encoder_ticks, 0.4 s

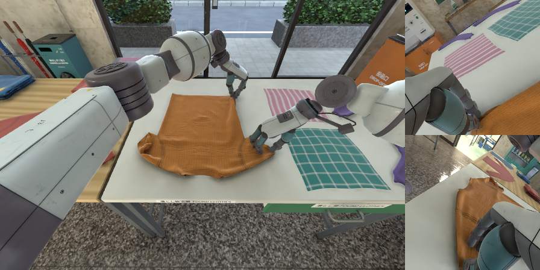R joints 108 70 -83 118 109 -59 -51, 586 -230 822, 1 0 -100, 0 100 0, 24, tips 21 36 153, 30 80 154, 6 80 154. L joints 116 1 -82 38 111 -68 -62, 923 -159 829, 0 -1 -100, 1 100 -1, 0, tips 21 -49 154, 30 -64 155, 6 -61 153. Torso joints 327. Base. Head 0 48. Camera 245 0 1274, 67 0 -74, 0 -100 0
3277,2842,1109,3386,3292,1372,1466,24,21,36,153,30,80,154,6,80,154,3366,2064,1117,2475,3314,1275,1348,0,21,-49,154,30,-64,155,6,-61,153,327,0,0,2048,2050,2595

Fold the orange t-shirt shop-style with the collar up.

3273,2840,1108,3385,3289,1375,1466,18,21,40,153,30,76,155,6,75,154,3366,2063,1118,2472,3314,1275,1346,0,26,-84,138,28,-40,144,7,-52,149,326,0,0,2048,2050,2594
